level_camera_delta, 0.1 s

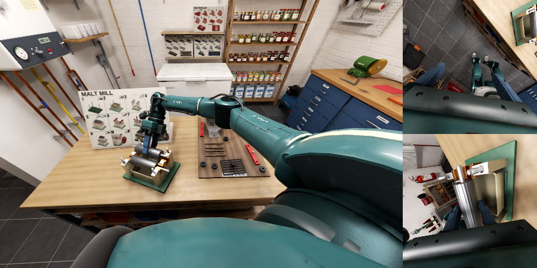R -216 430 363, -23 73 -65, 24 69 69, 40. L -372 190 2, 0 100 0, 85 0 53, 110. Base. Head -32 43. Camera 558, 0 68 73, 100 0 0

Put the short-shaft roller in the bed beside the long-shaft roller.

R500502500500500500490 L500500499 B500500500 E501500
